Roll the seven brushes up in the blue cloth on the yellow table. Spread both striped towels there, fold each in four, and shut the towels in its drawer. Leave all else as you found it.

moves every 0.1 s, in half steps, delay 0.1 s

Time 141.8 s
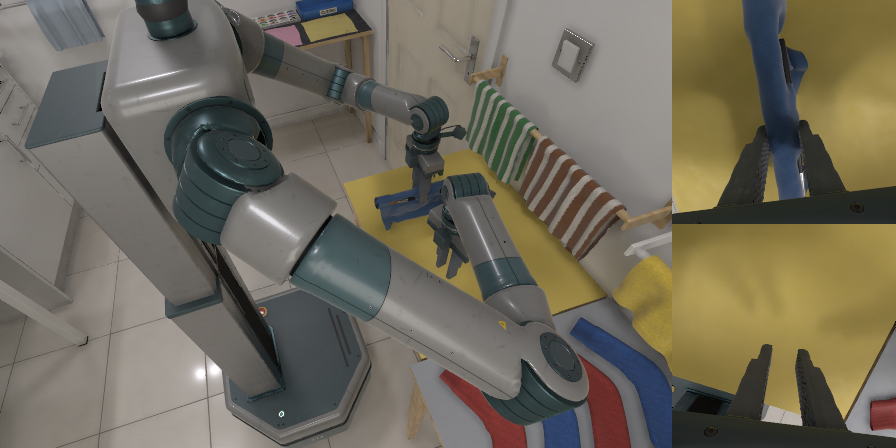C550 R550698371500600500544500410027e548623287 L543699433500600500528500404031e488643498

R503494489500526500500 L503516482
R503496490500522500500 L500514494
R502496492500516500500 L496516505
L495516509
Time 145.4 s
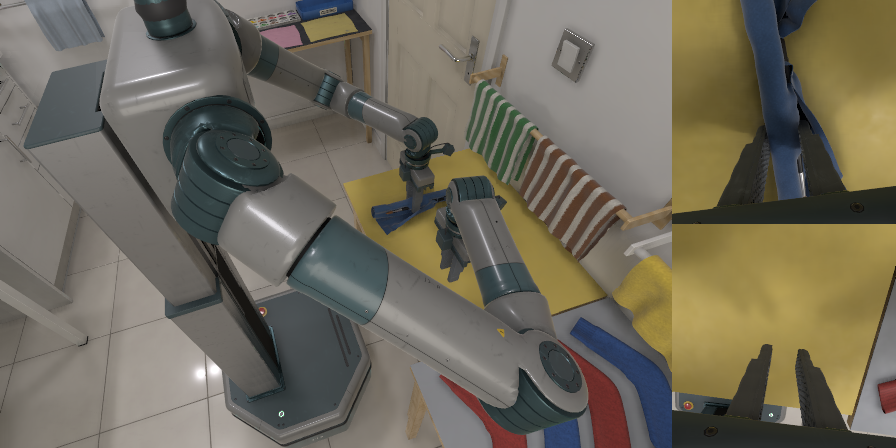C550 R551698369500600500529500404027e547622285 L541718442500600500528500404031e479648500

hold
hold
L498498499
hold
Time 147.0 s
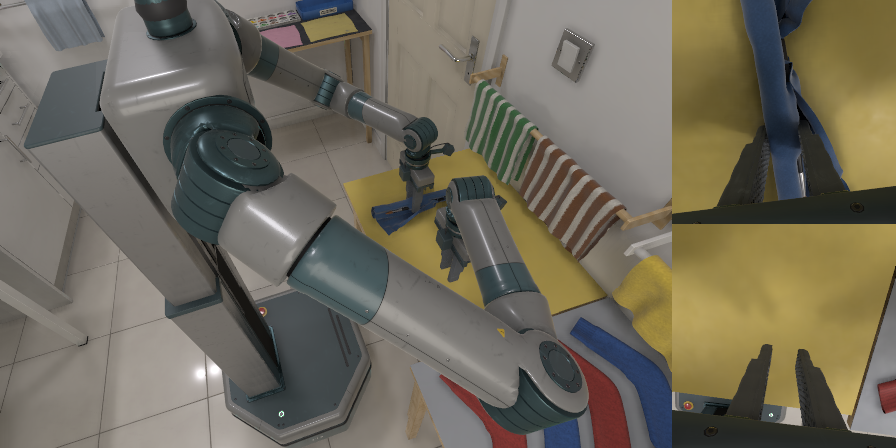C550 R551698369500600500529500404027e547622284 L540718442500600500528500404032e479648500

L498498501500500500505
hold
L498494499
hold
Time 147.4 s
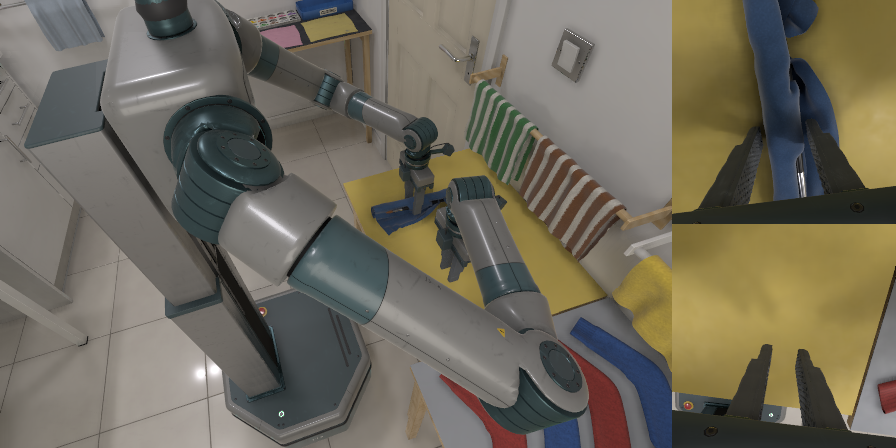C550 R551698369500600500529500404027e547622285 L540718442500600500528500404050e479648500

L498496499500500500512
hold
L498496501500500500513
hold
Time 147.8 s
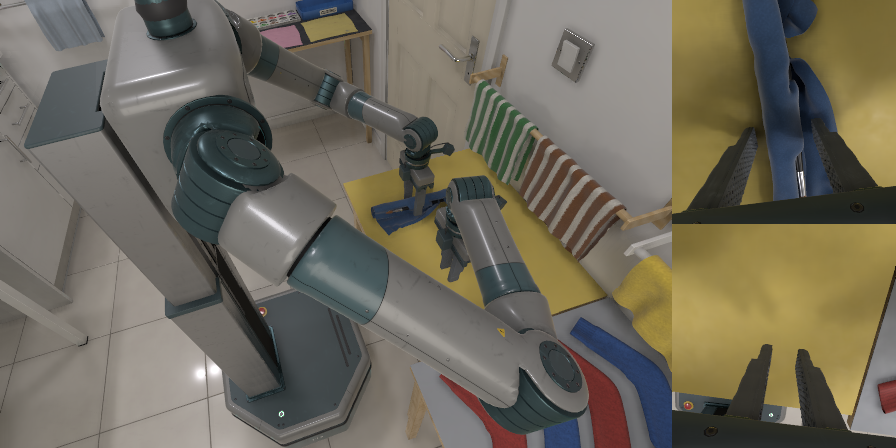C550 R551698369500600500529500404027e547622285 L540718442500600500528500404074e479648500

L498494501
L498486499
L498474499
L499460498
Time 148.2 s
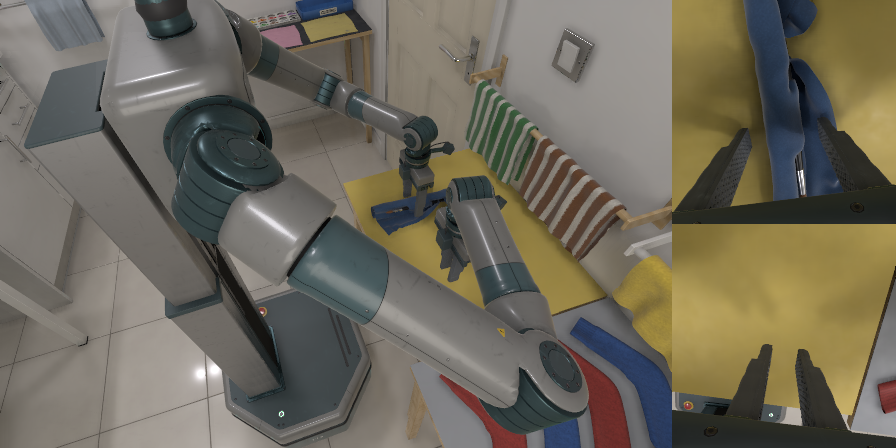C550 R551698369500600500529500404027e547622285 L540717442500600500528500404075e479648501

L499448498
L499442496
L499438498
L499442496
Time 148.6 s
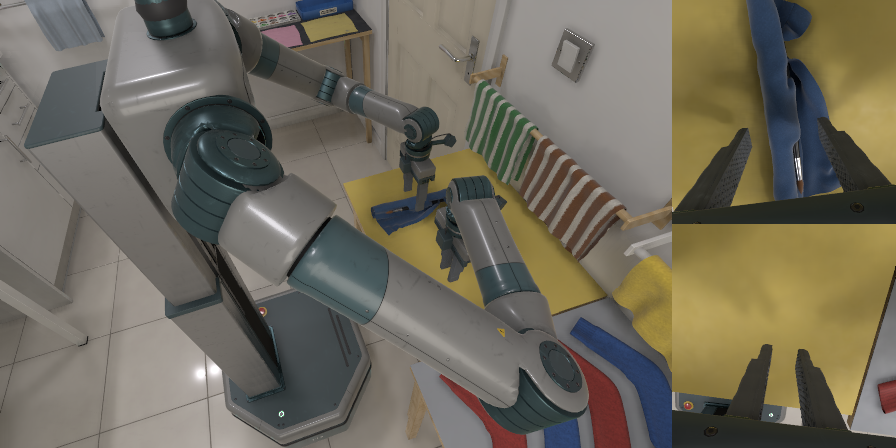C550 R551698369500600500529500404027e547622285 L540709441500600500528500404075e480646502

L499450498
L499464498
hold
hold
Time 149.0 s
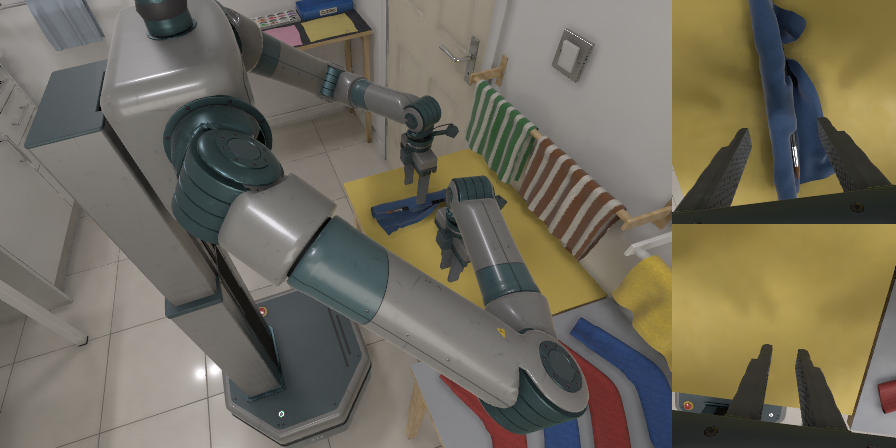C550 R551698369500600500529500404027e547622285 L541702441500600500528500404075e482644502

hold
hold
L489496507496514493496
L481494513492526485500
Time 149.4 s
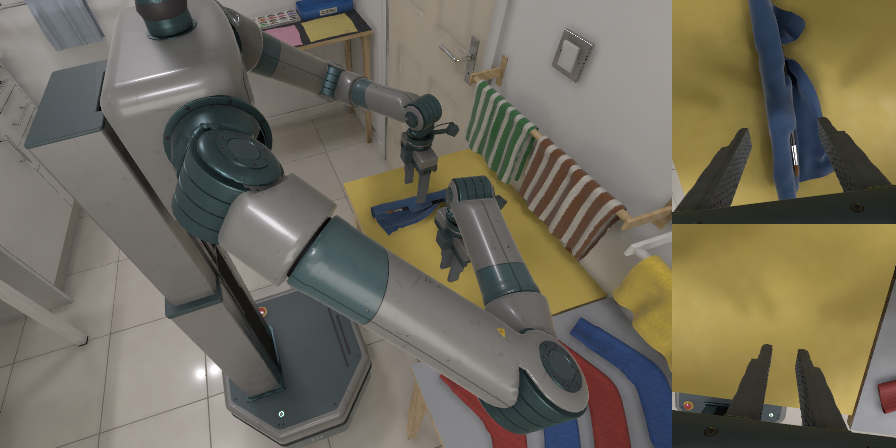C550 R551698369500600500529500404027e547622285 L541701441500600500528500404073e483643502

L470496518489538480496
R494498505501498498494 L464498514488544478500
R486502519501484498500 L462500509486546477496
R474506536500468500495 L461502505486546477500
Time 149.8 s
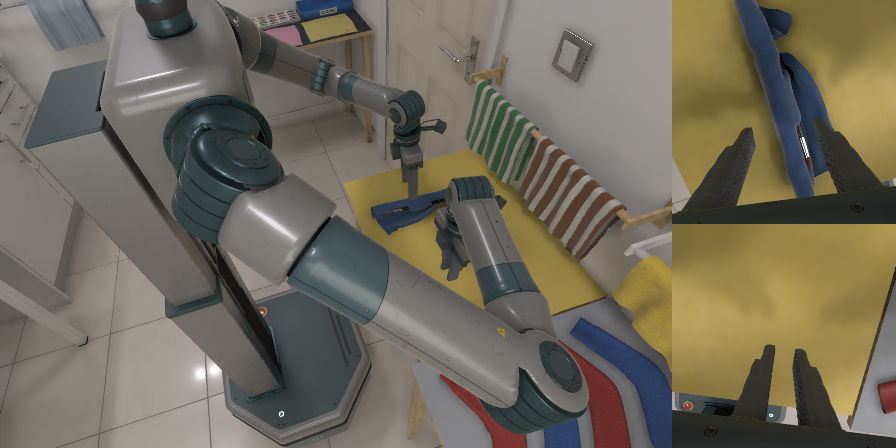C550 R551698369500600500529500404021e547622284 L537701443510599494509493401063e475642509

R466508550500456500500 L461504503487546475496
R462508557498450499496 L460506502486546477500
R461508559500448500500 L460506502487546475496e427478555
R459510561500448500496 L458504500486544477500
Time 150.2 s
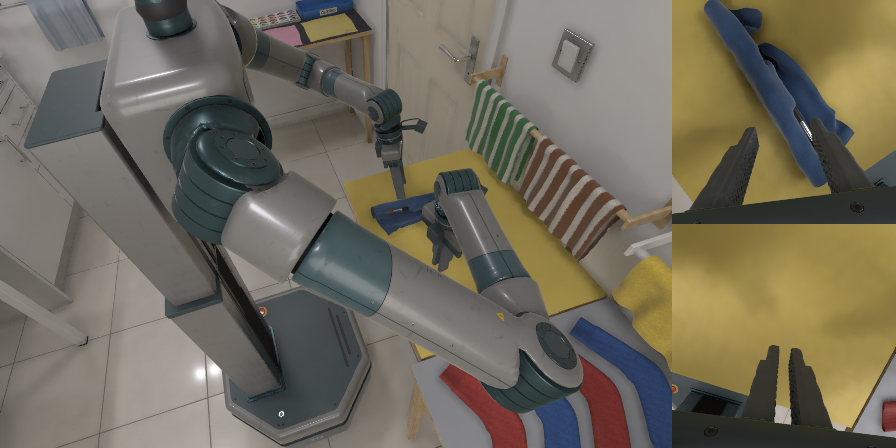C550 R546699376500600500550500413012e549624291 L531702444519597483482487402055e464641518

R461510559500448500500 L458504500486544477496
R459510561500448500494 L461504499486544477500
R459510561500446500500 L459506498486546477496
R459510561500446500500 L459508498487546475500
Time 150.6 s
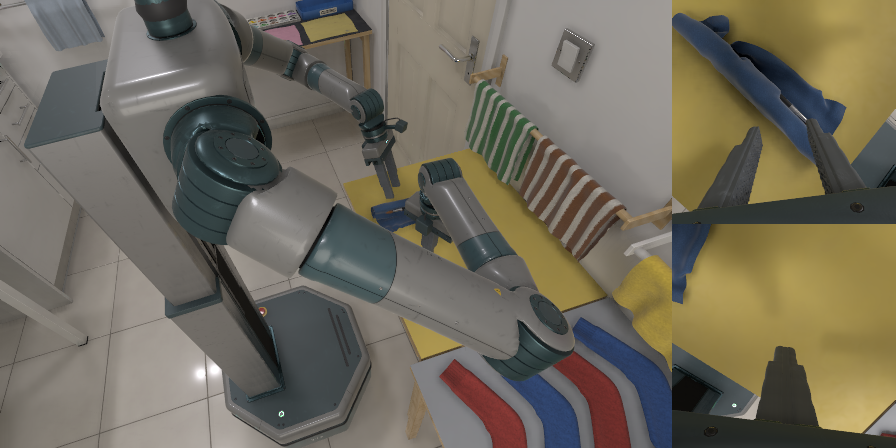C550 R540701386500600500572500430000e551626301 L525703444526592471458484411047e453637526

R461510559500448500500e514502571 L461506499487546475496
R461508559500448500500e514500571 L461506499487546475500
R461508559500448500500e512500572 L461504499486546477496
R459510559500448500500e510500572 L461506499486544477500
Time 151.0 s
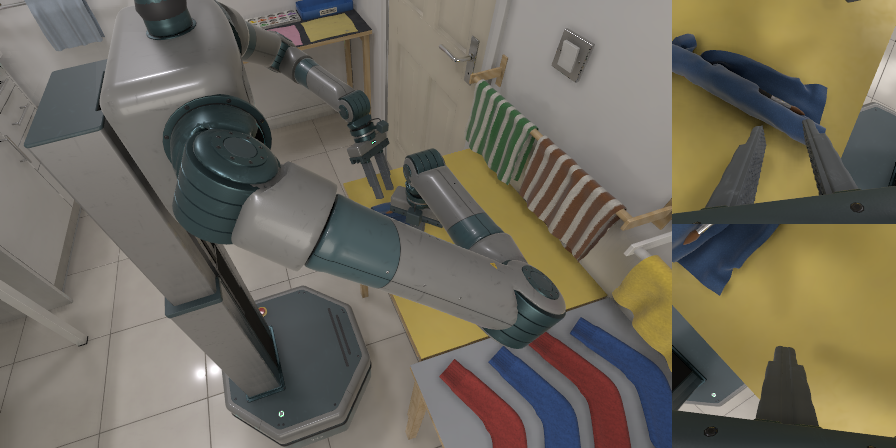C550 R534703395500600499589500454000e554627312 L519704444529586458435485425039e443632532

R459510559500448500500 L461506499486544477496
R459510559501448498500 L461506499489544476500
R459510559502446501500 L461506499489546476496
R460510557502446501500 L462504501489546476500
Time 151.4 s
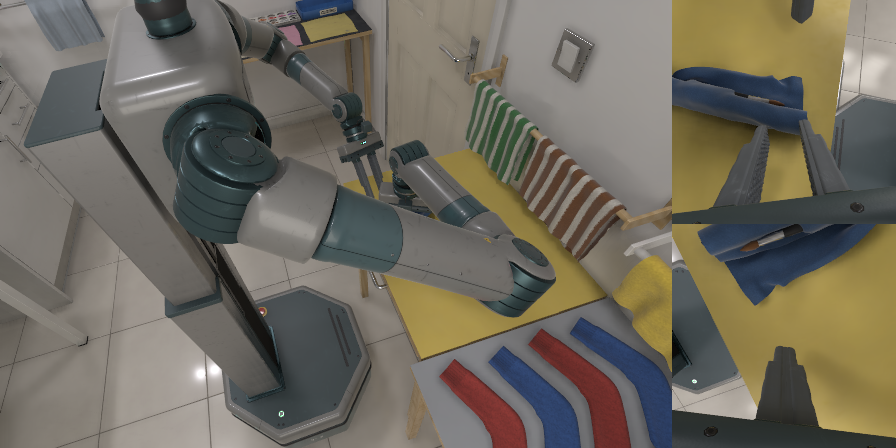C550 R528704405500600499598500480000e555627324 L513705444527579446418490444031e437626536

R462510557502446501500 L463504499486546477496
R460508557500448500500 L465504500486542477500
R459508559500448500500 L473502498491532483496
R460508555500450500500
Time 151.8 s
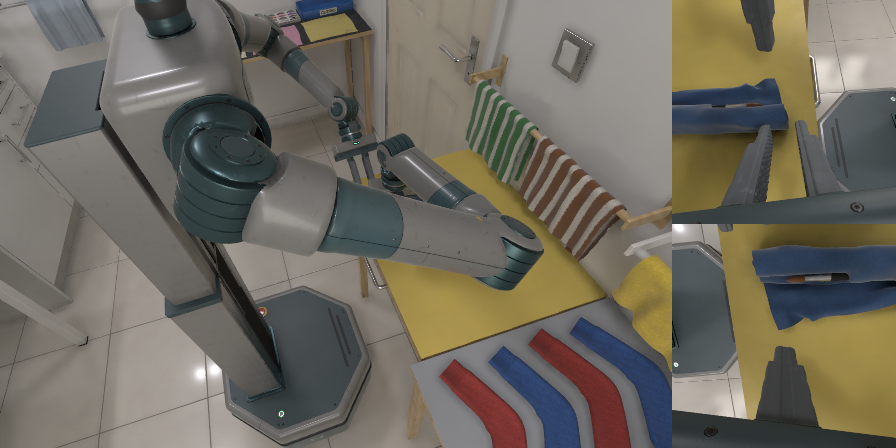C550 R521706415500600499599500513000e554627338 L507707444522571434405499468023e434621539

R471506541500464500500 L492498498497508495496
hold
L499498498500500500496
R498498501502496501500 L499498498
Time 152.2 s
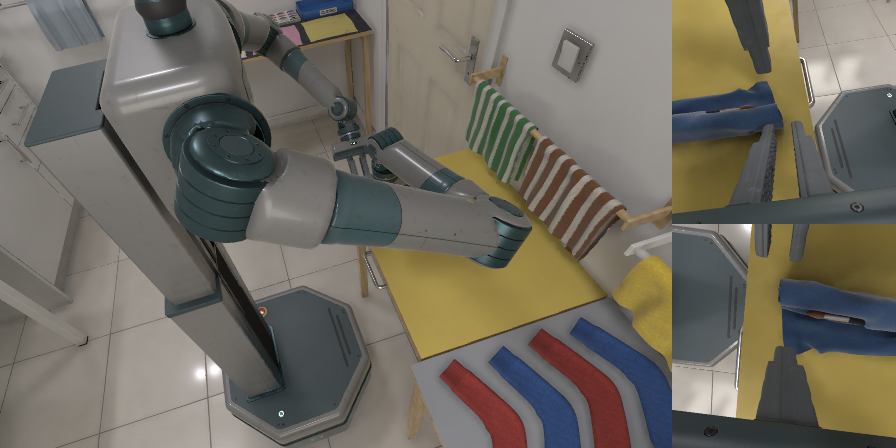C550 R517707420500600499596500528000e553627345 L506707444521570432404500471015e434621539

L499498498502500501496
R499498498
L499498498500500500497
hold
